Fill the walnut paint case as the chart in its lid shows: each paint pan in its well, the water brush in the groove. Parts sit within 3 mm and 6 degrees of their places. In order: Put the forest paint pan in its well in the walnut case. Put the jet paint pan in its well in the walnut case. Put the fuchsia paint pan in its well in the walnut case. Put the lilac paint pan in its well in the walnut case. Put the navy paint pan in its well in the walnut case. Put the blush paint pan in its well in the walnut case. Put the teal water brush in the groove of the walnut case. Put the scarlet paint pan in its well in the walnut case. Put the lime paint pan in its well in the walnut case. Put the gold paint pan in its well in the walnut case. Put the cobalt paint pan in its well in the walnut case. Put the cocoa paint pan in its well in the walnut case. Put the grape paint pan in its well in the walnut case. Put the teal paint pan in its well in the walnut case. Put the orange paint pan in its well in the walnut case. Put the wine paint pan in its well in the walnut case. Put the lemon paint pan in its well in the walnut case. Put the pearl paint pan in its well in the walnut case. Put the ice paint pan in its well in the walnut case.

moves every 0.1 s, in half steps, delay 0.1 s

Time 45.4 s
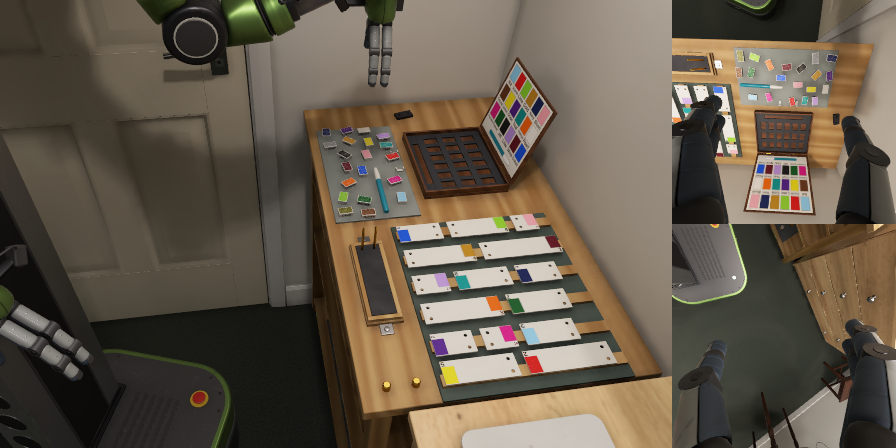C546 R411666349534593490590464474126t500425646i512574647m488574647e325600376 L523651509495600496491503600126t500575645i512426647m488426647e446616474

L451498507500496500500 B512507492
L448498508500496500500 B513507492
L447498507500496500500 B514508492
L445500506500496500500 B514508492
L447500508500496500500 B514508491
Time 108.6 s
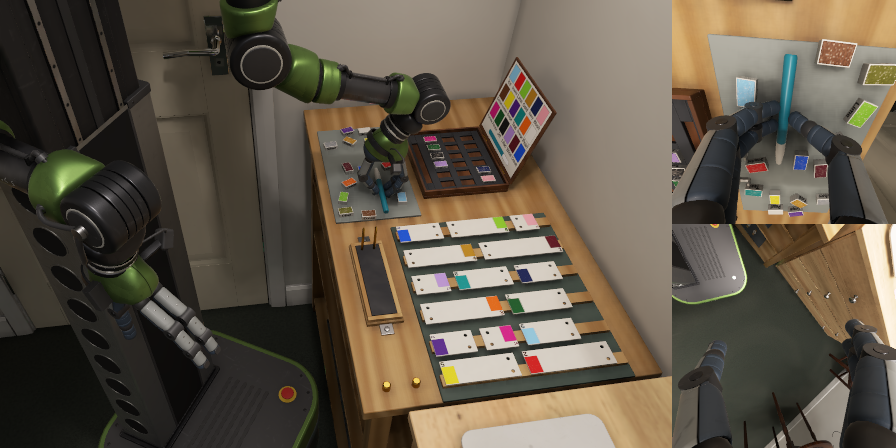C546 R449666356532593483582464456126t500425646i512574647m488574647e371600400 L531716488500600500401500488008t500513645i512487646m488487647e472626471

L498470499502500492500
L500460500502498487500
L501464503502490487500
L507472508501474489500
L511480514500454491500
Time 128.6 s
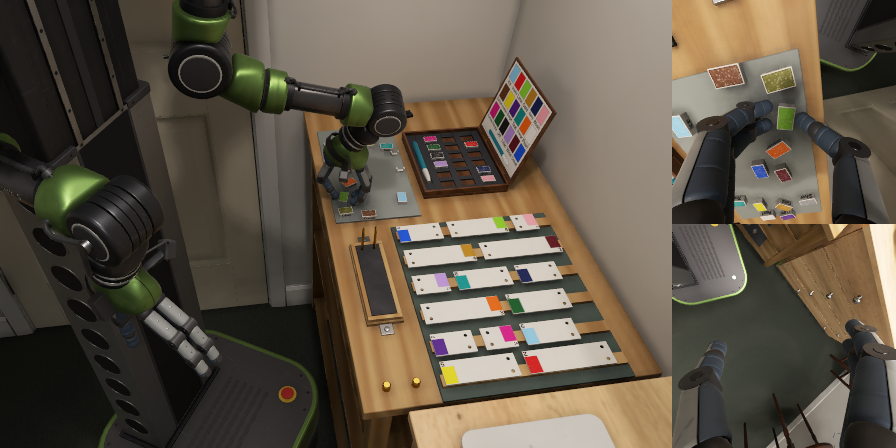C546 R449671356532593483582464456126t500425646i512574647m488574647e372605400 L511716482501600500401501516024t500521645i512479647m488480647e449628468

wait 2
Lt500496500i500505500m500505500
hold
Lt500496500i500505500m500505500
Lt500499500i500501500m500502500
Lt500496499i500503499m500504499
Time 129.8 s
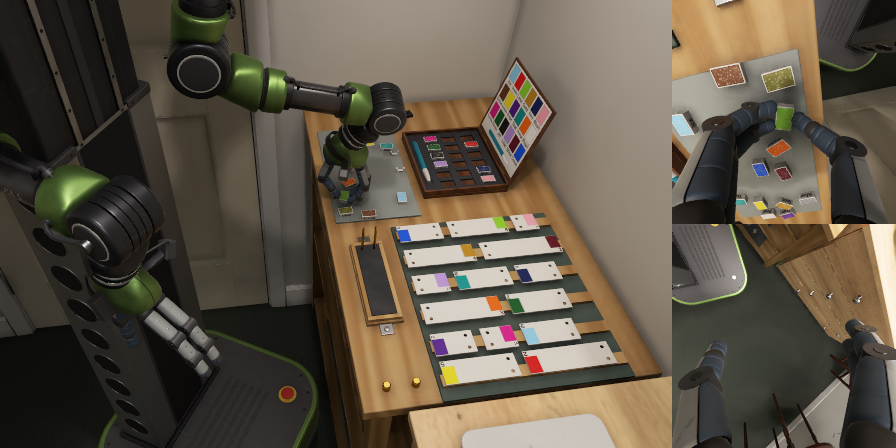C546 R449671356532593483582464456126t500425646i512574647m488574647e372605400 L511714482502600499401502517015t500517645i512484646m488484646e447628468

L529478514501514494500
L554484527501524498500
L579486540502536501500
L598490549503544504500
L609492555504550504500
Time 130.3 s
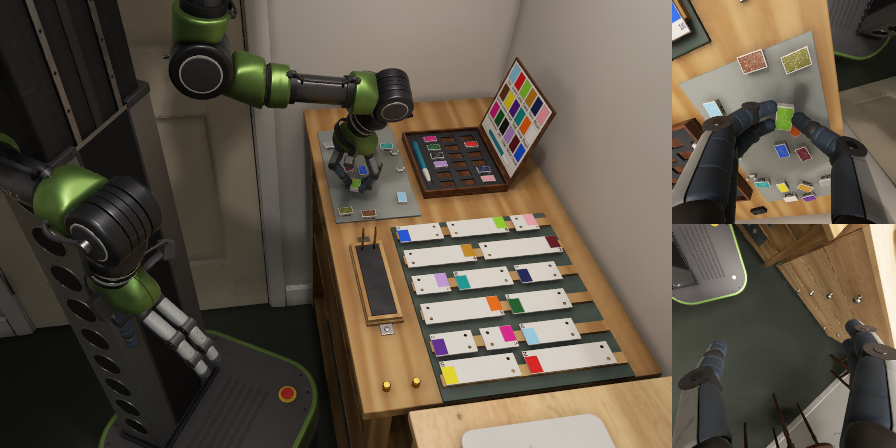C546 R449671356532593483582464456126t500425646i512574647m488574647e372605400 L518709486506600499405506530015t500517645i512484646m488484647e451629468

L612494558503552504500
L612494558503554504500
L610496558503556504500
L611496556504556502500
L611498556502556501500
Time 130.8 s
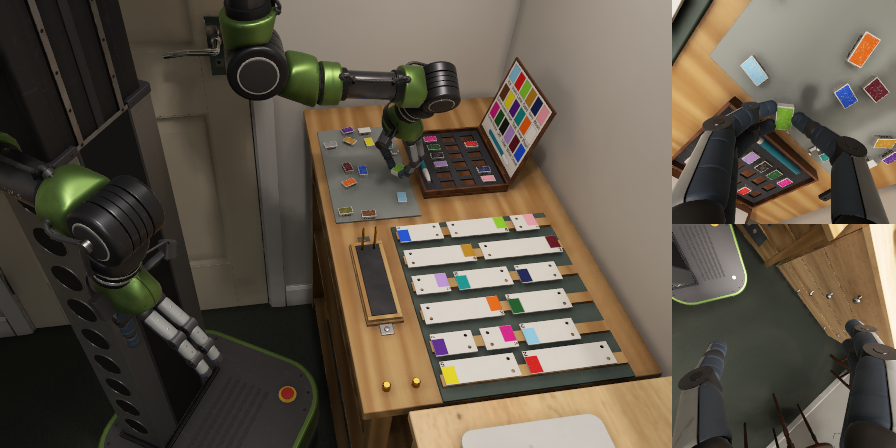C546 R449671356532593483582464456126t500425646i512574647m488574647e372605400 L542708498502600499423502564015t500517645i512484646m488484647e473631471

L611498556502554501500
L610500558502554501500
L610502558502554501500
L610504558502554501500
L605506553500550500500
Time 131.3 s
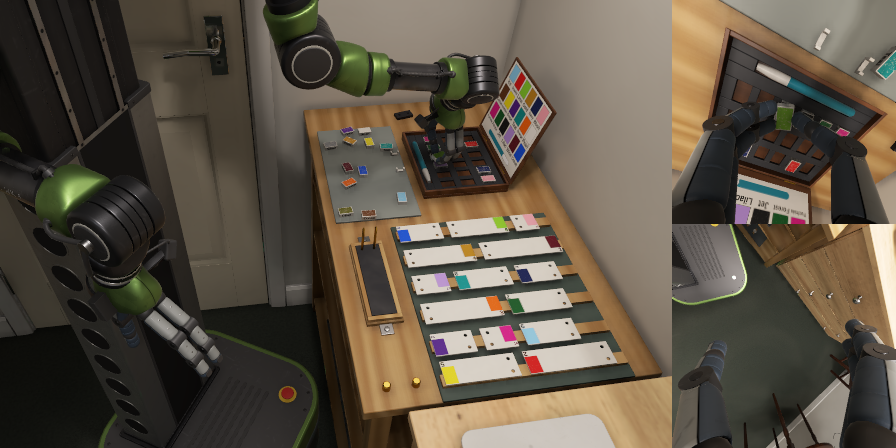C546 R449671356532593483582464456126t500425646i512574647m488574647e372605400 L566708511500600499455501589015t500517645i512484646m488484647e494627477

L596508549501542498500
L579510540501532498500
L555508528501520498500
L532506516501510498500
hold
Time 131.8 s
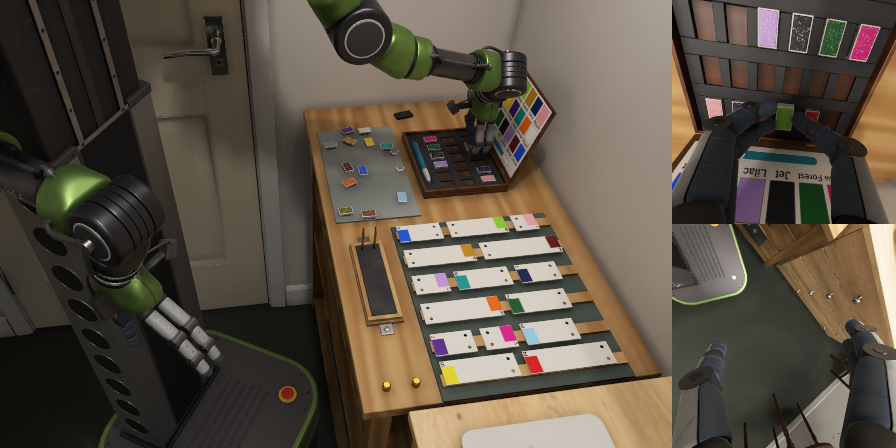C546 R450671357532593483583464456126t500425646i512574647m488574647e372605400 L585710520500600499482501598015t500517645i512484646m488484647e513619483

L502500501501502498500
hold
hold
hold
hold
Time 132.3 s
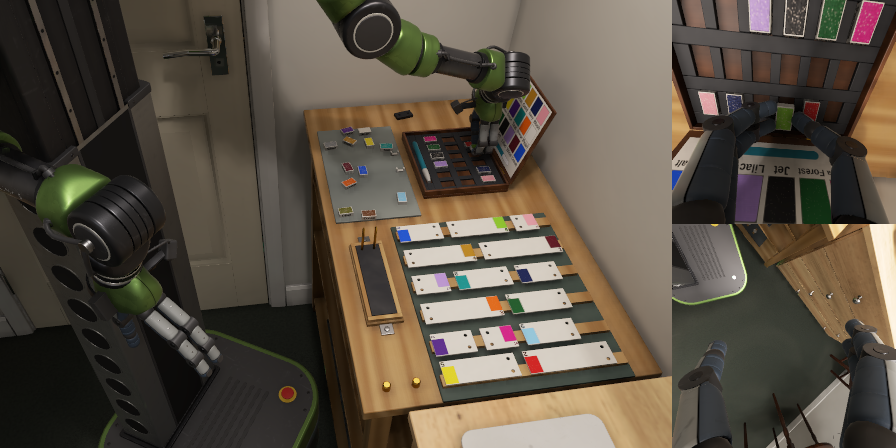C546 R449671357531593483583464456126t500425646i512574647m488574647e372605400 L588711521500600499485501599015t500517645i512484646m488484647e516618484

hold
hold
L496496500
hold
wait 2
L496504500500498500500
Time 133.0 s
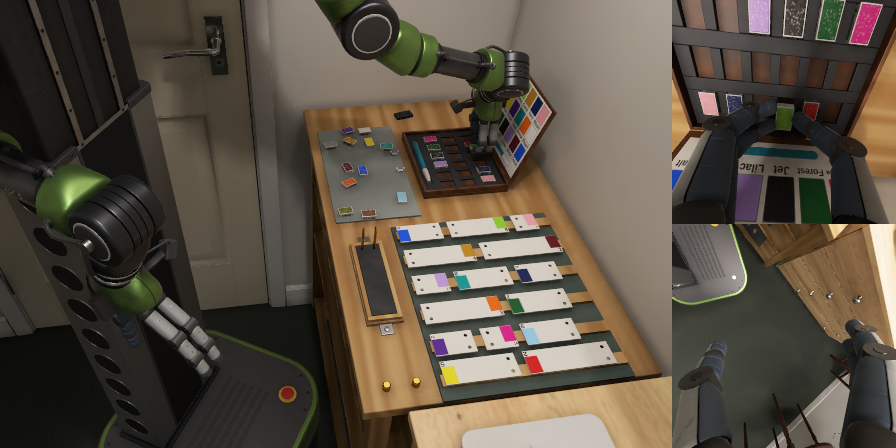C546 R449671357531593483583464456126t500425646i512574647m488574647e372605400 L588711522500600500485501599015t500517645i512484646m488484647e515618483

L496508500
L496512500
L498510499
hold
L498502499
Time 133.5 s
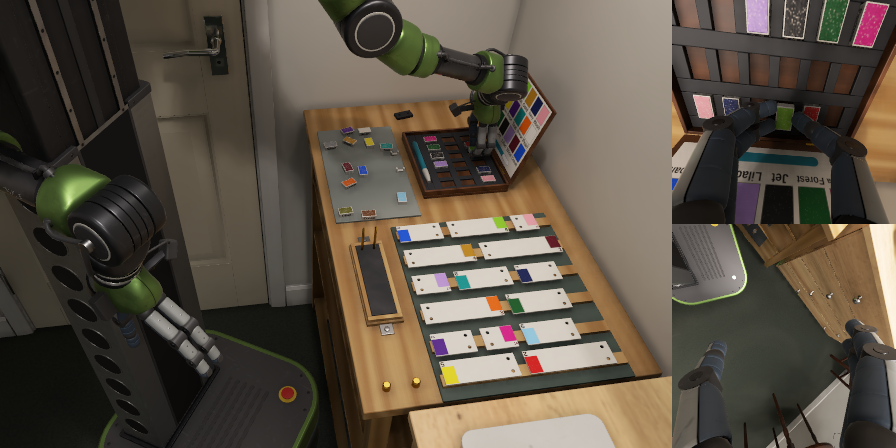C546 R450671357531593483583464456126t500425646i512574647m488574647e372605400 L587713522500600500484501599015t500517645i512484646m488484647e516617484

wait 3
Lt500498499i500502499m500502499
L498496499t500499500i500501500m500501500
Lt500501500i500498500m500498500
Lt500503500i500497500m500497500
hold
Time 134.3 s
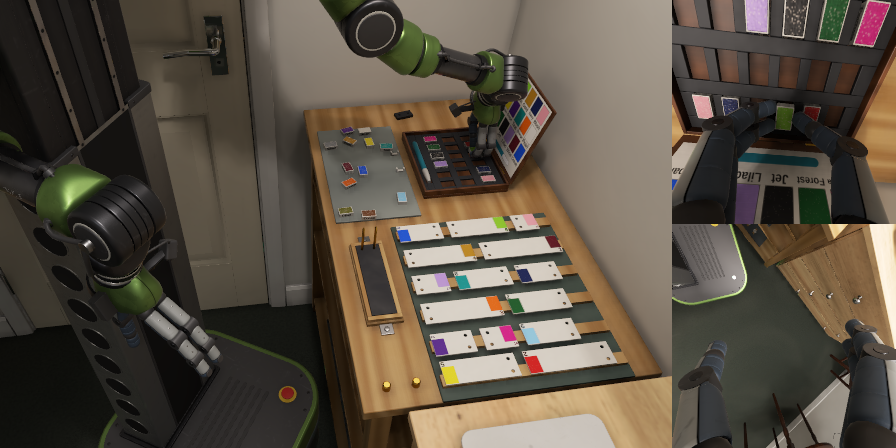C546 R450671357531593483583464456126t500425646i512574647m488574647e372605400 L587713522500600499484501599018t500518645i512483647m488483647e517617484

Li500498500m500498500
L498496499i500498500m500498500
L498492499
L496486500
L494478499
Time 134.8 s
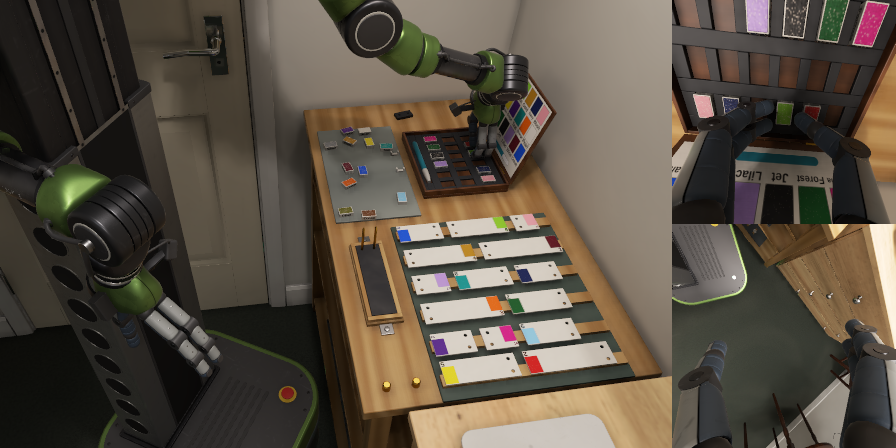C546 R450671357531593483583464456126t500425646i512574647m488574647e372605400 L587713522500600499484501599023t500520645i512480646m488480647e516617484

L477474502500504500500t500501501
L448472505500512500500
L415474509500520500500
L391478512500528500500
L378482515500532500500
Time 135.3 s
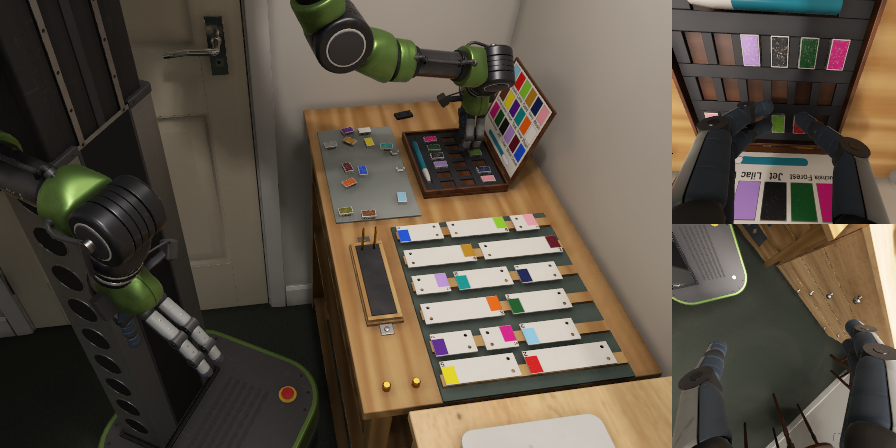C546 R450671357531593483583464456126t500425646i512574647m488574647e372605400 L578708523500600499492501600024t500521646i512480646m488480647e504623482

L373488517500534500500
L371492516500534500500
L371496516502534501500
L372500514503534499500
L374502515503534499500
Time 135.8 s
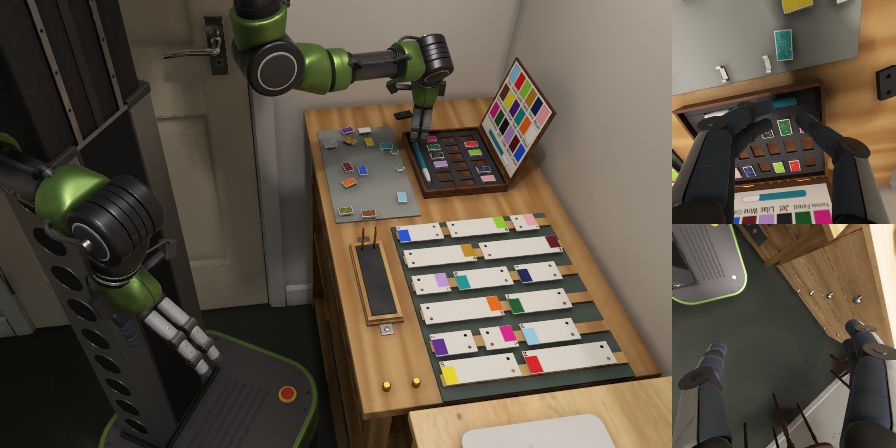C546 R449671357532593483582464456126t500425646i512574647m488574647e372605400 L551706526500600499517501599024t500521646i512480646m488480647e475630474

L374506515500534500500
L374508515500534500500
L380514516500532500500
L390518514502528501500
L414520510502520501500
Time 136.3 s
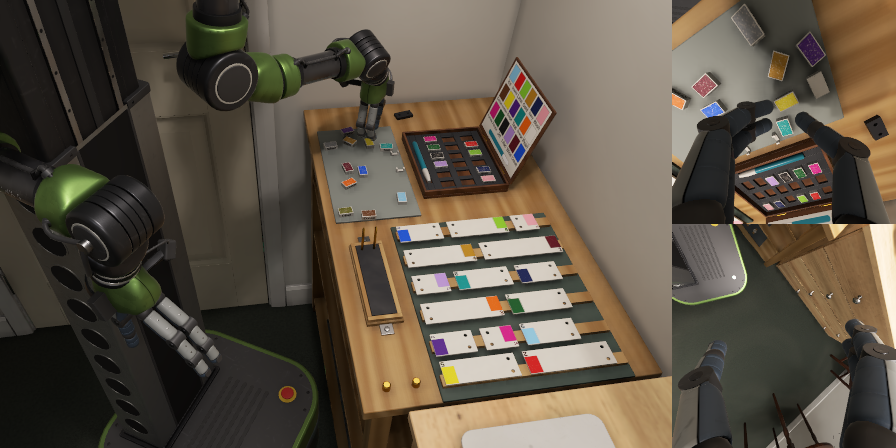C546 R449671356532593483582464456126t500425646i512574647m488574647e372605400 L524708530500600499541501591024t500521646i512480646m488480647e456629460

L440518508502512501500
L464514504502506501500
hold
hold
hold
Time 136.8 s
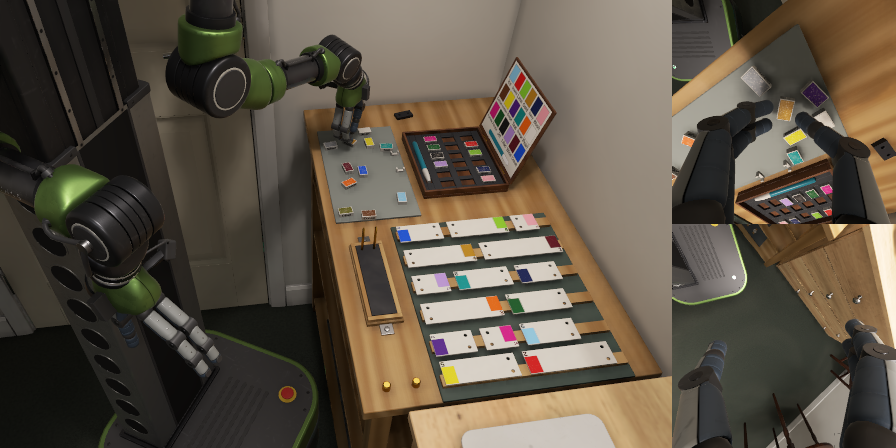C546 R449671356532593483582464456126t500425646i512574647m488574647e372605400 L514711531500600500547500588024t500521646i512480646m488480647e454628452

hold
hold
L500500500
hold
L502502501
L502502501
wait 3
L500504500500502500500t500502500i500498500m500498500
L502510501
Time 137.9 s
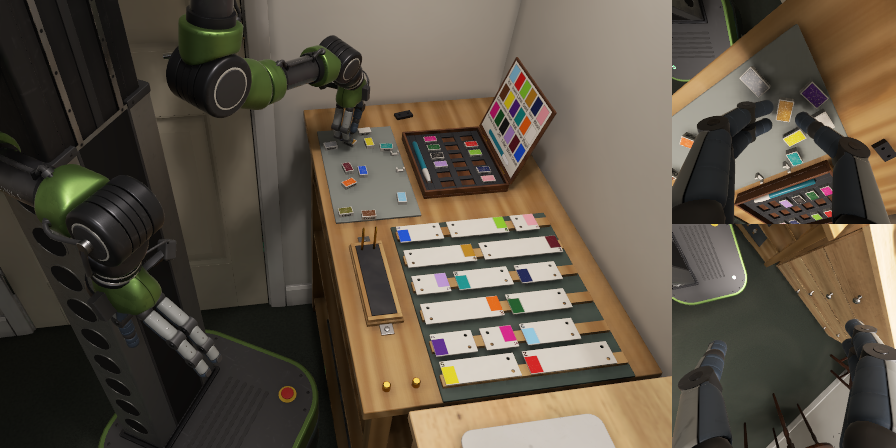C546 R449671356532593483582464456126t500425646i512574647m488574647e372605400 L514711531500600500547500588024t500521646i512480646m488480647e454628453

L502516501m500499500
L500522500
L501522498
L500516500
L500510500
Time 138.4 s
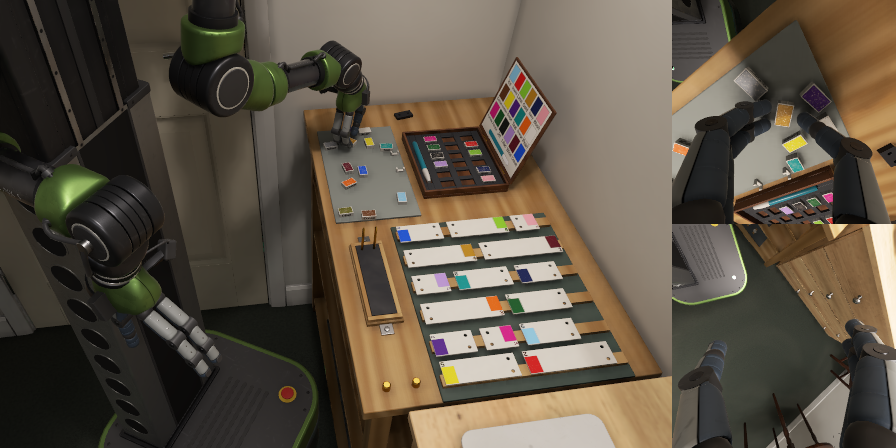C546 R449671356532593483582464456126t500425646i512574647m488574647e372605400 L514714532500600500548500588028t500523646i512478646m488478647e455628454

L500504500
hold
hold
hold
Lt500496500i500504500m500504500
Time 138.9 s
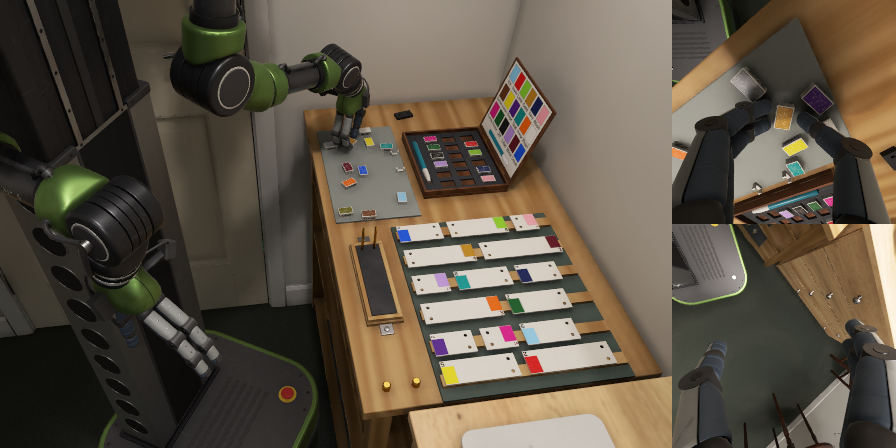C546 R449671356532593483582464456126t500425646i512574647m488574647e372605400 L514716532500600500548500588027t500523646i512478646m488478647e456628454

Lt500495500i500505500m500505500
Lt500495500m500505500
Lt500494500i500505500m500505500
Lt500496498i500502499m500502499
Lt500493498i500504499m500504499
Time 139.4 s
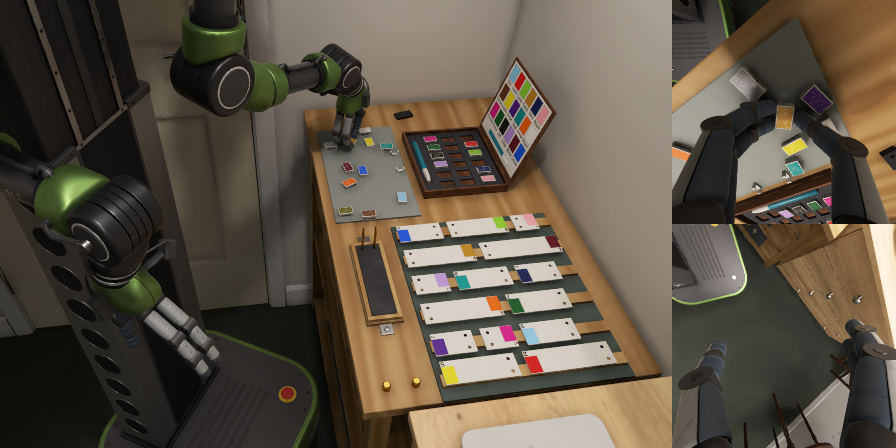C546 R449671356532593483582464456126t500425646i512574647m488574647e372605400 L514716532500600500548500588018t500519646i512483646m488484647e456628454

L499498497i500504499m500504499
L500480500
L501464498
L510462498m500505498
L521472493500496500500
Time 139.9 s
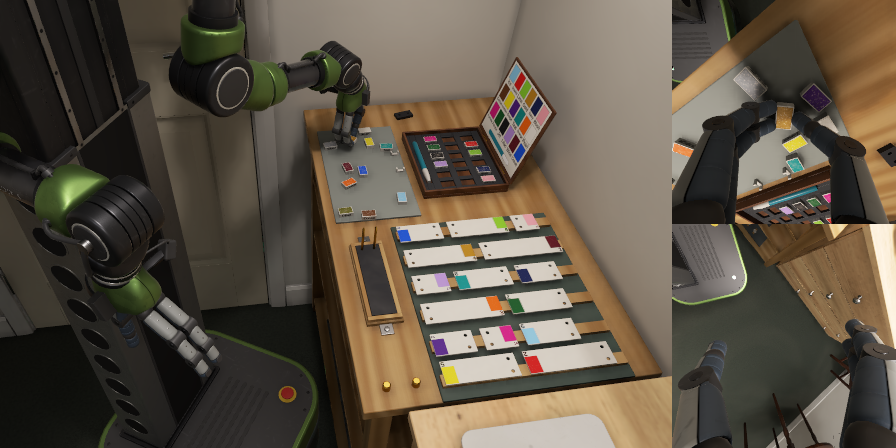C546 R449671357532593483582464456126t500425646i512574647m488574647e372605400 L514713532500600500548500588015t500517645i512484646m488484647e455628453

L546480489500488500500
L572484485500482500500
L597488477500476500500
L614490474500470500500
L622492472500468500500
